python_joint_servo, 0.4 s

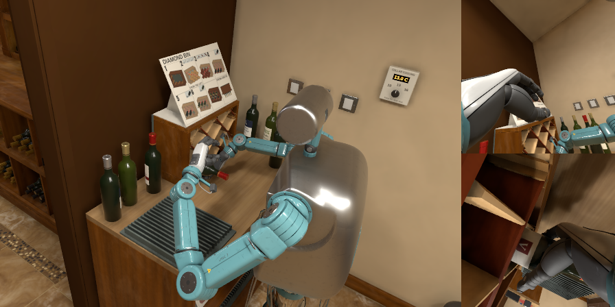R joints 22 48 -17 76 -79 58 -69, 546 -330 113, 60 80 4, 1 4 -100, 96, tips 15 -11 123, 21 105 124, 4 105 125. L joints 41 23 -40 114 118 -31 -33, 376 -67 394, -21 -94 -27, -36 33 -87, 29, tips 15 -25 125, 21 -69 126, 4 -69 125. Torso joints 359. Base. Camera -20 944 1053, 27 -81 -52, -92 -37 10
right.servo_j([0.389, 0.846, -0.293, 1.334, -1.372, 1.006, -1.213])
right.gripper.move(0.096)
right.move_thumb(0.015, -0.011, 0.123)
right.move_index(0.021, 0.105, 0.124)
right.move_middle(0.004, 0.105, 0.125)
left.servo_j([0.713, 0.403, -0.704, 1.995, 2.066, -0.544, -0.574])
left.gripper.move(0.029)
left.move_thumb(0.015, -0.025, 0.125)
left.move_index(0.021, -0.069, 0.126)
left.move_middle(0.004, -0.069, 0.125)
torso.move(0.359)
base.move(0.000, 0.000, 0.000)

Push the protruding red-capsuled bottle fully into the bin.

right.servo_j([0.006, 0.959, -0.087, 1.604, -1.287, 0.875, -1.214])
right.move_index(0.021, 0.104, 0.124)
left.servo_j([0.712, 0.403, -0.704, 1.996, 2.067, -0.545, -0.576])
